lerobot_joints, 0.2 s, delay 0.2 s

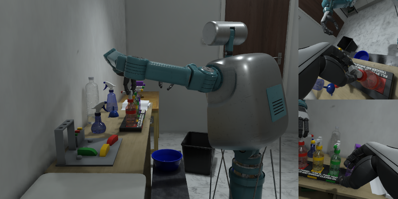R joints 68 32 -41 105 73 -55 27, 578 -28 950, -4 64 -77, 81 47 35, 32, tips 15 24 124, 21 70 125, 4 71 125. L joints 127 59 -104 82 133 -78 -63, 546 297 967, 0 0 -100, -11 99 0, 12, tips 15 -32 124, 24 -58 126, 6 -58 125. Torso joints 171. Base. Camera -521 1212 1225, 69 -69 -21, -71 -71 -2
{"right_j1.pos": 67.8, "right_j2.pos": 32.4, "right_j3.pos": -40.7, "right_j4.pos": 105.0, "right_j5.pos": 72.8, "right_j6.pos": -55.1, "right_j7.pos": 26.6, "right_grip.pos": 33, "right_thumb_x.pos": 15.1, "right_thumb_y.pos": 23.5, "right_thumb_z.pos": 124.2, "right_index_x.pos": 21.4, "right_index_y.pos": 69.8, "right_index_z.pos": 125.4, "right_middle_x.pos": 4.0, "right_middle_y.pos": 70.7, "right_middle_z.pos": 125.5, "left_j1.pos": 126.7, "left_j2.pos": 58.6, "left_j3.pos": -104.0, "left_j4.pos": 82.1, "left_j5.pos": 133.1, "left_j6.pos": -78.0, "left_j7.pos": -63.0, "left_grip.pos": 12, "left_thumb_x.pos": 15.0, "left_thumb_y.pos": -31.5, "left_thumb_z.pos": 124.3, "left_index_x.pos": 24.3, "left_index_y.pos": -58.2, "left_index_z.pos": 125.9, "left_middle_x.pos": 5.7, "left_middle_y.pos": -58.2, "left_middle_z.pos": 124.8, "t1.pos": 170.7, "forward.pos": 0.0, "left.pos": 0.0, "turn_left.pos": 0.0}

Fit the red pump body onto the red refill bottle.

{"right_j1.pos": 68.0, "right_j2.pos": 32.4, "right_j3.pos": -40.7, "right_j4.pos": 105.2, "right_j5.pos": 72.8, "right_j6.pos": -55.2, "right_j7.pos": 26.8, "right_grip.pos": 33, "right_thumb_x.pos": 15.0, "right_thumb_y.pos": 23.4, "right_thumb_z.pos": 124.2, "right_index_x.pos": 21.4, "right_index_y.pos": 70.0, "right_index_z.pos": 125.4, "right_middle_x.pos": 4.0, "right_middle_y.pos": 70.7, "right_middle_z.pos": 125.4, "left_j1.pos": 123.4, "left_j2.pos": 47.9, "left_j3.pos": -102.7, "left_j4.pos": 66.9, "left_j5.pos": 137.7, "left_j6.pos": -96.9, "left_j7.pos": -89.8, "left_grip.pos": 0, "left_thumb_x.pos": 17.3, "left_thumb_y.pos": -51.2, "left_thumb_z.pos": 117.6, "left_index_x.pos": 22.0, "left_index_y.pos": -47.6, "left_index_z.pos": 122.1, "left_middle_x.pos": 5.4, "left_middle_y.pos": -50.7, "left_middle_z.pos": 121.3, "t1.pos": 169.5, "forward.pos": 0.0, "left.pos": 0.0, "turn_left.pos": 0.0}
